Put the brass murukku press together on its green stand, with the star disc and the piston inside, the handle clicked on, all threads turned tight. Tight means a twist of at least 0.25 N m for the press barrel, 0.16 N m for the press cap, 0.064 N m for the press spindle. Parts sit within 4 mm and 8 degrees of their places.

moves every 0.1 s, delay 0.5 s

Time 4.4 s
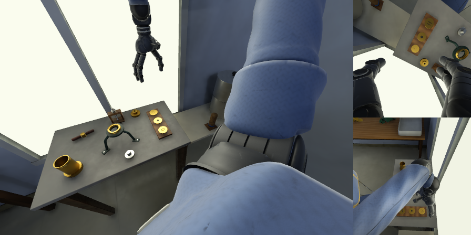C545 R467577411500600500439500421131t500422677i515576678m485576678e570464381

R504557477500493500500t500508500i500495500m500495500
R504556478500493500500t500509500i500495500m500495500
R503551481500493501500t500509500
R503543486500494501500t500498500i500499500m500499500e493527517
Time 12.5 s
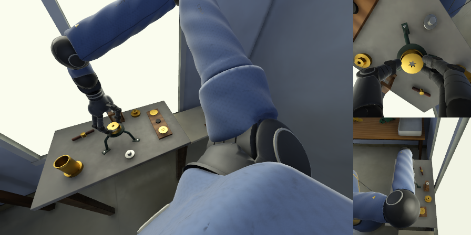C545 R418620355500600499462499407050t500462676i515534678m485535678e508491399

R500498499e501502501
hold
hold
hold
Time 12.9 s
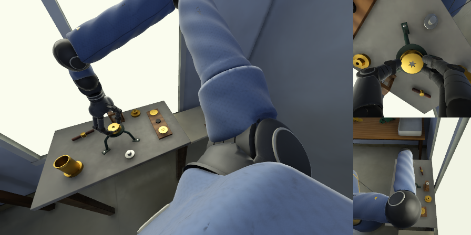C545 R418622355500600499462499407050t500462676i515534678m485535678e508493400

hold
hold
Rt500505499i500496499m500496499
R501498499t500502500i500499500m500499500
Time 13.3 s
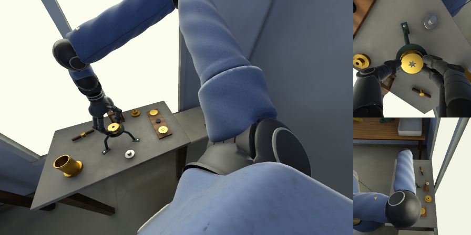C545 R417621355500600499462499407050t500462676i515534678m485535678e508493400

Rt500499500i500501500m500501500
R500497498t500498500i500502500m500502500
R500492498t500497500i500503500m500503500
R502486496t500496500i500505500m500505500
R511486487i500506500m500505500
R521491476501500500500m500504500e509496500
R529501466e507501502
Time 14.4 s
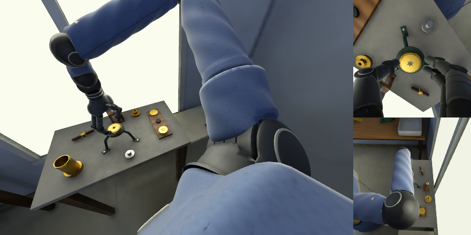C545 R421617351500600499462499407061t500457676i515541678m485541678e510490399

R514529482e488525509
R507524490e491525510
R503516496e496522509
R501507498500499500500
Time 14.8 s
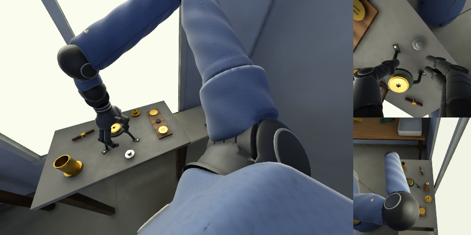C545 R434623337500600501463501407063t500456676i515542678m485542678e510491400

hold
hold
hold
R500508499t500504500i500496500m500496500e501514506
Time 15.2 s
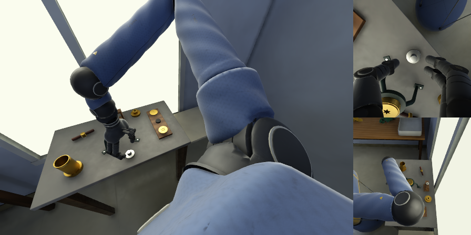C545 R440634330500600500463500407063t500456676i515542678m485542678e504499402

R500517498t500512500i500488500m500488500e497524509
R500520498t500512500i500488500e496525509
R500515499t500512500i500488500m500488500e499516507
R501508499t500512500i500488500m500489500e501508504
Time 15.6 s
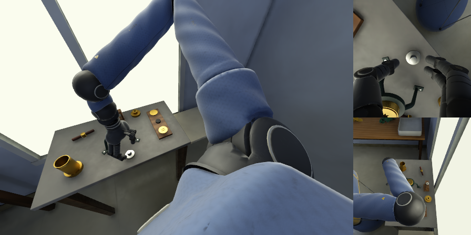C545 R440636330500600500464500407063t500456676i515542678m485542678e503502403

R501502499t500512500i500488500m500489500
Rt500512500i500488500m500488500
Rt500502500i500498500m500499500
Rt500509497i500493498m500493498
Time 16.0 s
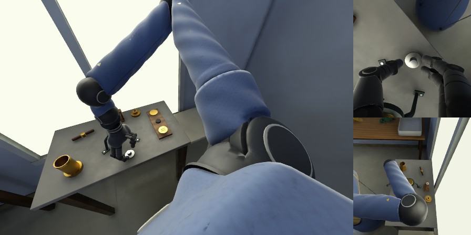C545 R440643330500600500464500407042t500467677i515531678m485532678e501508405

Rt500516493i500488495m500488495
Rt500516493i500487495m500487495
Rt500515494m500487496
Ri500489496
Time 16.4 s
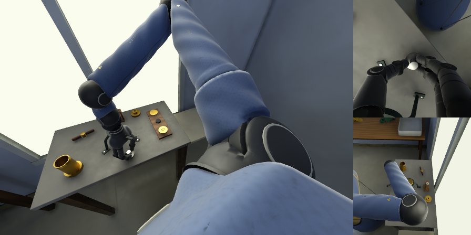C545 R440644330500600500464500407014t500482677i515518678m485519678e500510405

Rt500515494
Rt500515493i500489496m500486495
Rt500516493
R500495498i500488496
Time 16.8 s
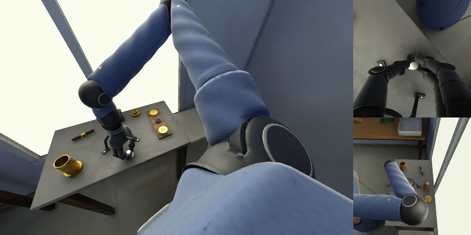C545 R440644330500600500464500407009t500485675i515515677m485517677e500510405

R499488498
R499477499e512488499
R499465500e518481498
R496455503t500517492i500488495m500485494e523474496
R492449507m500484493e525470494
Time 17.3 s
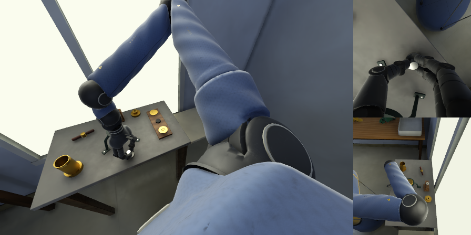C545 R440644330500600500464500407008t500485675i515515677m485517678e500510405

R486450515m500482493e525474494
R480456523i500490496m500483493e521479495
R473466530e513477491
R468477536e505476489
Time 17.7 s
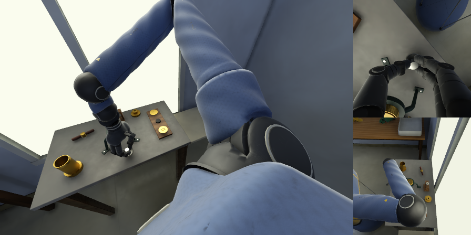C545 R440636330500600500464500407007t500485675i515513677m485517678e504504404

R468487536t500516493i500491497
R472496532
R480503525
R488508515i500492497
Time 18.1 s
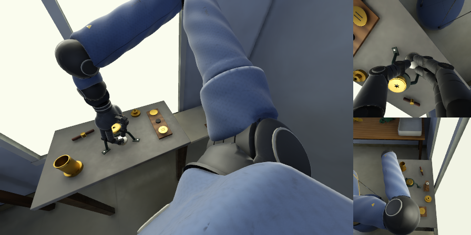C545 R434616337500600500464500407007t500486675i515512677m485518678e513493401

R494508506
Rt500515494m500484494
Ri500493497
hold
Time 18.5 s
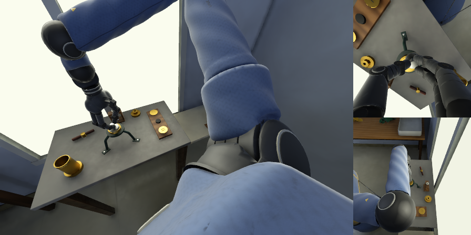C545 R422610351501600499464500407007t500485675i515512677m485518678e513486398

hold
R500500498t500513494i500494498m500486495
R500502497
R501502497
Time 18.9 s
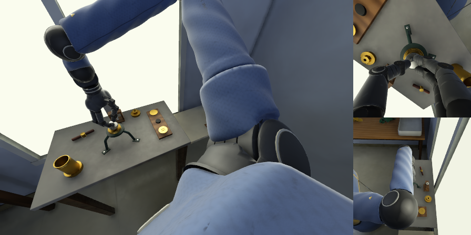C545 R418613356501600500464500407007t500485676i515512677m485518678e510488398

Rt500512495i500494498
R500500498
R500502498i500495498
R500503499
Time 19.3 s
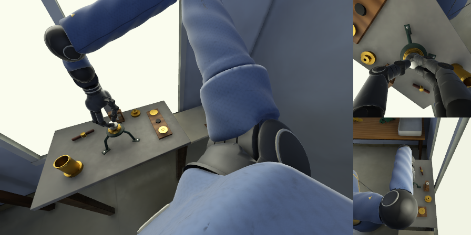C545 R418613356500600500464500407007t500485676i515512677m485518678e510488398

R500498499m500487495
hold
hold
hold
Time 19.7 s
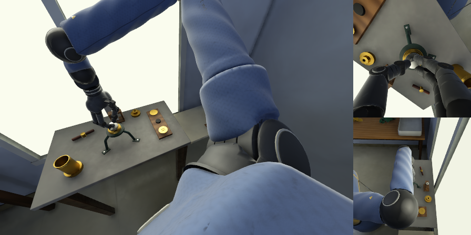C545 R418615355500600500464500407007t500485676i515512677m485518678e510488398

hold
hold
Rt500507497i500498499m500493497
R500497499t500501500i500499500m500499500
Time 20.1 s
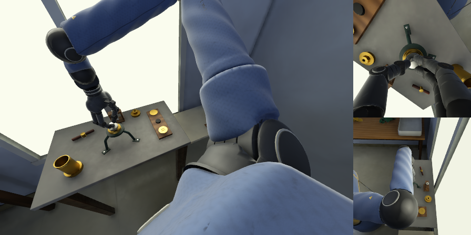C545 R418615355500600500464500407007t500485676i515512677m485518678e510488398

Rt500499500i500501500m500501500
R500496498t500497500i500503500m500502500
R500491498t500496500i500504500m500503500
R499484497t500492499i500509500m500506499
R493479491500498500500t500485500i500517501m500514500e499505503
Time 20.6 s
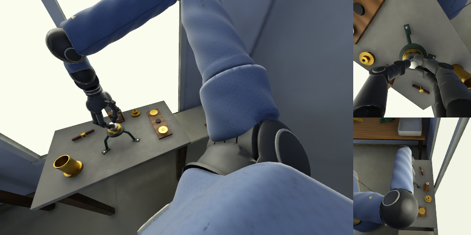C545 R418615355500600500464500407008t500485676i515513677m485518678e510488398

R486478484500496500500t500478500i500523501m500521500e489523510
R484487483500492500500t500475501i500526501m500525500e483536514
R485496484500489500500t500481500i500520500m500517500e480546517
R489501487500489500500e481550517
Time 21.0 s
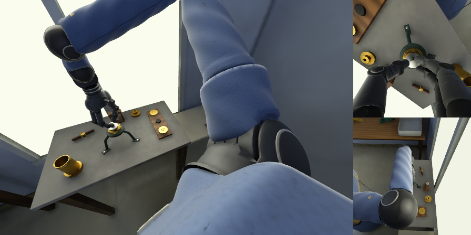C545 R418612355500600500464500407015t500481676i515516677m485522678e510487397

R494500492500493500500e488536512
R498500495500497500500e495518506
Re499506502
hold
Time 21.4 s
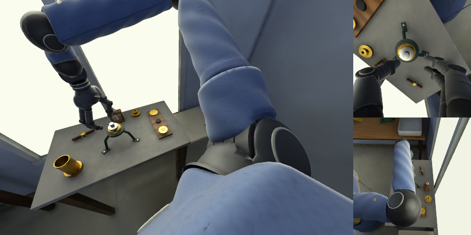C545 R413605350500600500472500404066t500455677i515542679m485545678e507493400

hold
hold
hold
hold
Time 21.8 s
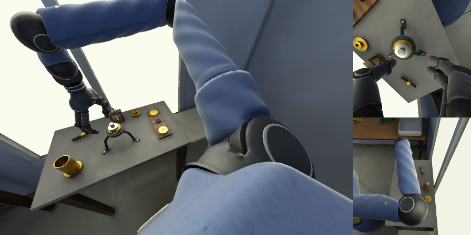C545 R411606347500600500480500402079t500448676i515550678m485550678e501507404

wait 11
B501503500
B502511500
B505522500
B507534500
B510545500
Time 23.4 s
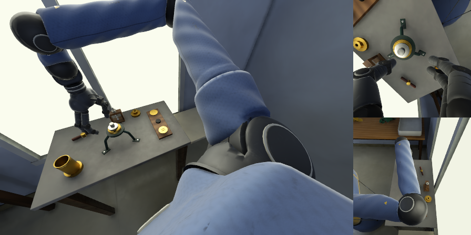C545 R411606347500600500480500402079t500448676i515550678m485550678e501507404

B511554500
B513560499
B514564500
B514566500
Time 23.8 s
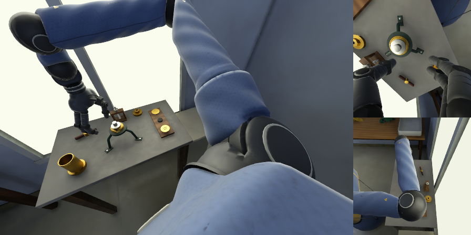C545 R410606346499600500480499402079t500448676i515550678m485550678e501507404

B513565500
B513561500
R501498499 B512555500
B510548500
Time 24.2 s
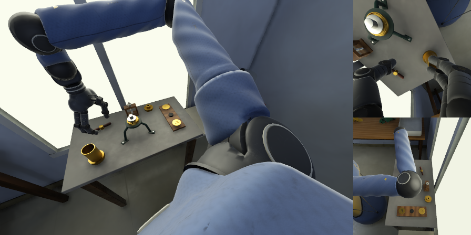C545 R410606347500600500480500402079t500448676i515550678m485550678e503507406

B508538500
B506526500
B503514500
hold
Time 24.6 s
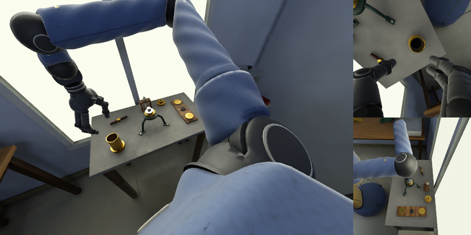C545 R411606347500600500480500402079t500448676i515550678m485550678e504507407

hold
hold
hold
R500499498500498500500
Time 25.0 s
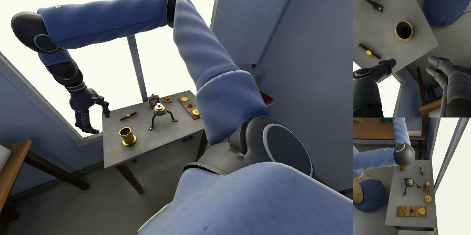C545 R411606348500600500480500402079t500448676i515550678m485550678e503507406

R506502499500488500500e510482496
R514504501501476500500e515464489
R520505502501465500500e520455485
R524508502500458500500e522459485
